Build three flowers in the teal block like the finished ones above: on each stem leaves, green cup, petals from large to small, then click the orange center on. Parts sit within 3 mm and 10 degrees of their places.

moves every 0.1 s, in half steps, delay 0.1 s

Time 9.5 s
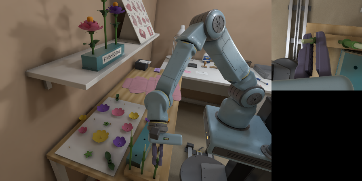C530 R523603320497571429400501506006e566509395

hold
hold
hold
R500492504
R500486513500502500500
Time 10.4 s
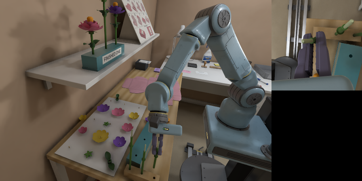C530 R522598327495571430400500508006e571505398

R450492547500508500500
R441492533498508499500
R446500524500508500500
R461508516500506500500
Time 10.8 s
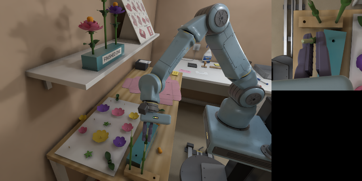C530 R513596337490571430401500514006e570505402

R479512507
R491514505
R497508501
hold
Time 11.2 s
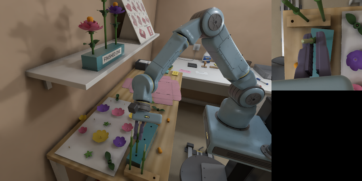C530 R507598339489571430401500516006e567508402

hold
hold
R501504498
R501508498
R501512498
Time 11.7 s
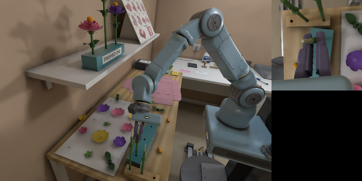C530 R507599339488571430401500517006e566509403

R500512500
R500512500
R500512500
R500518500
